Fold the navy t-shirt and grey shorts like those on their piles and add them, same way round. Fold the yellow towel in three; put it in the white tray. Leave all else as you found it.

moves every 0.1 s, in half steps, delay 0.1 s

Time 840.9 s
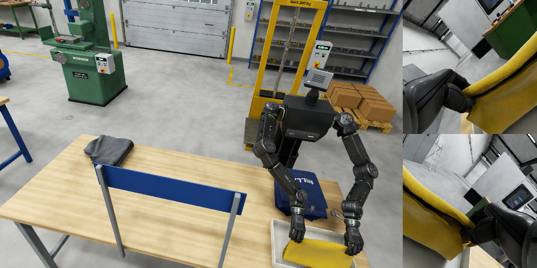C536 R634756399493593464482464409002t520534603i519551606m504547605r490542602l477544592e595687484 L688756387493593465519536591004t511466603i518451605m503449606r489453604l477455592e746715480

R505528531 L505528531
R505530531 L505528531
R505530531 L506528529
R504532528 L506530529
R504530526502500500500 L504532526502500500500
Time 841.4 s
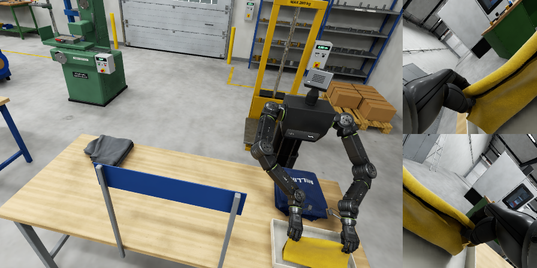C536 R635762404493593464482464409002t520534603i519551606m504547605r490542602l477544592e594691486 L689762392493593465519536591004t511466603i518451605m503449606r489453604l477455592e748718484

R504532526 L504534526
R504532524 L504534524
R504534524 L504534524502500500500
R504536524502500498500 L504534524e501508510
R504536522 L504534522502500498500
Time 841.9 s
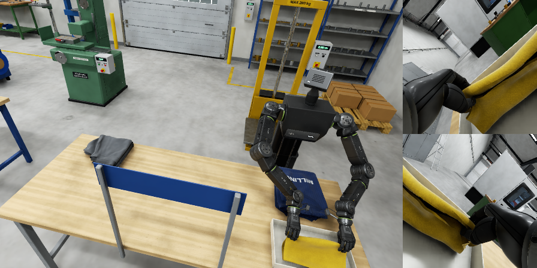C536 R636769408493594466481465408002t520534603i519551606m504547605r490542602l477544592e594695487 L690769396492594466519535592004t511466603i518451605m503449606r489453604l477455592e749721487

R502536520 L504536520502500498500
R502536518502500500500e514518503 L502536518504500498500
R503536516504500500500 L502536518
R503536516 L503536516504500500500
R503534514504500498500 L503536516504500500500
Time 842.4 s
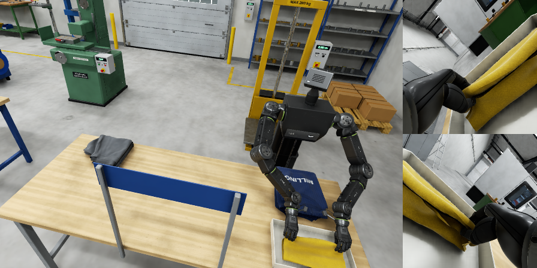C536 R636777412493594468481467408002t520534603i519551606m504547605r490542602l477544592e596699488 L691777400493595468519532593004t511467603i518451605m503449606r489453604l477455592e749723489

R501532514 L501532512
R501528512 L501526510502500498500
R499522510502500500500t496519491 L501520508
hold
L500506504
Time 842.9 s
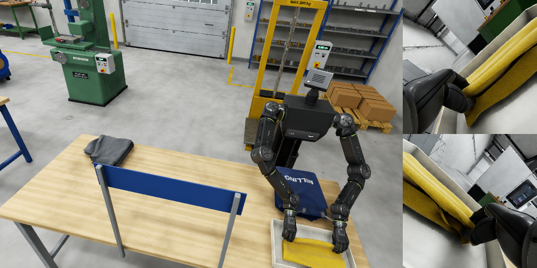C536 R637782413494595469481468407002t520534603i519551606m504547605r490542602l477544592e598703489 L691782401494595470520531593004t511467603i518451605m503449606r489453604l477455592e747725490

R500502502
hold
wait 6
R499496506498500500500 L502496504498500502500
R501492510496500500500 L503492508496500502500
R503490516492500501500 L505490514492500501500
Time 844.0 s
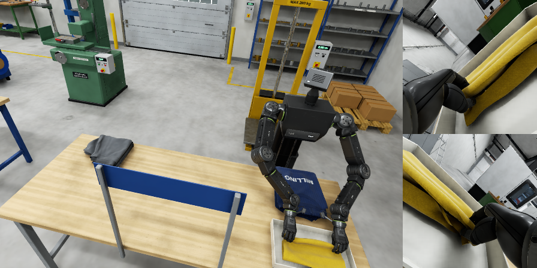C536 R637782414494595469481468407002t520534603i519551606m504547605r490542602l477544592e598703489 L691782401494595469519531593004t511467603i518451605m503449606r489453604l477455592e748725491

R502488520490502501500 L504488520490500503500
R504492524490502501500 L504492524488500503500
R504496524490500501500e498504502 L504496526488500503500
R504500522490500503500 L504500524490500503500
R502502518 L504502518492500501500
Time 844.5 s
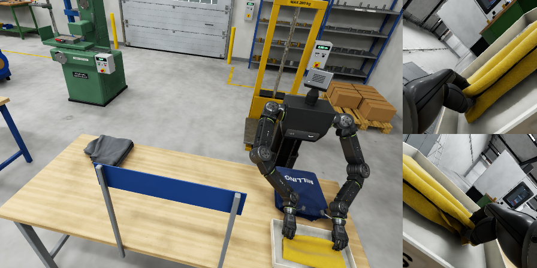C536 R638781417493593463481463409002t520534603i519551606m504547605r490542602l477544592e596703490 L692781405492593463519538591004t511466603i518451605m503449606r489453604l477455592e750728496

R501502512494500501500 L503502512
hold
R500500504
hold
hold
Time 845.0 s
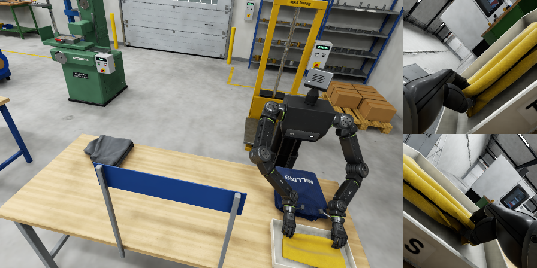C536 R638781419492591460481459411002t520534603i519551606m504547605r490542602l477544592e596704491 L693781407491592461519540590004t511466603i518451605m503449606r489453604l477455592e751729498

R500498502502500498500t495516493i498485495m500496498r500501500l500501500 L500498502502500500500t504485494i499510496m500507497r501502498l499499500
R500498502506500499500t494506497i499493497m500501499r499506501l499505500 L500498502504500498500t503495498i500504498m500502498r500497499l499494500
R498498500510500497500t493493501i499501499m500507500r500512501l499510500 L500498504508500499500t502506501i500497500m500497499r500493499l499491500
R498498500512500497500t493489501i500504499m500508500r500509500l500512500 L498498504512500497500t502510502i500495500m500496499r500494499l500491500
R498498500516500497500t494489501i500504499m500507500r500507499l501507500 L498498504516500497500t501510502i500494501m500496500r501494499l500493500
R500496500518500498500t496494500i500501499m500502500r500502499 L498498504518498496500t501507501i500497500m500498500r500497500l501496500
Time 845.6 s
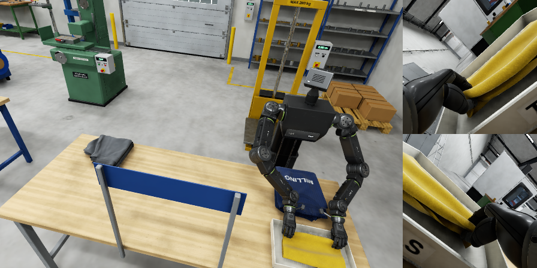C536 R638781419493593465481464409016t514526604i518554605m504554605r490553602l477555592e595703490 L693781407492593465519536591015t513474604i517446605m503445605r489446602l476445592e751727495

R500496502520500496500t499494500i500505500m500505500r500507500l500506500 L500496504520500496500t500508500i500494500m500494500r500493500l501493500
R500496502520500496500t500491500i500510500m500509500r500510500l500511500 L500496504520500496500t500511500i500489500m500489500r500490500l501490500
R500496502520500496500t501491500i500511500m500510500r500510500l500511500 L500496504520500496500r500490500l500491500
R500496502520500496500i500507500r500507500l500507500 L500496504520500496500l500494500
R500496504520500496500r500504500 L500496504520500496500
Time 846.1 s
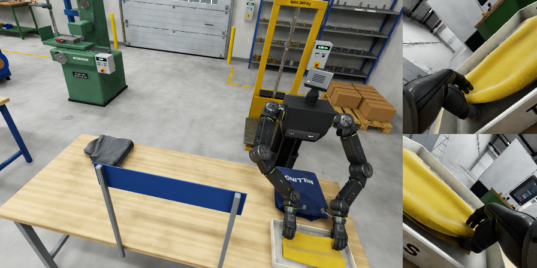C536 R638781419495597478480477405038t512514604i518565605m503565605r489564602l477567592e595700489 L693781408495597477519523595040t513487605i518434605m503434605r489434602l477433592e752723491

R500496504520500496500e503482492 L500494504520500496500
R500492504520500496500t500494500i500505500m500505500r500506500l500505500 L500492504520500496500t500505500i500495500m500495500r500495500l500495500
R500490504520500496500t500497500i500502500m500502500r500502500l500502500 L500488504520500496500t500502500i500498500m500498500r500498500l500498500e494476471
R499486506518500496500t500495500i500505500m500505500r500505500l501503500 L499486506520500496500t500505500i500495500m500495500r500495500l500498500
R501482506518500496500l500502500 L499480506518500496500m500497500l500499500
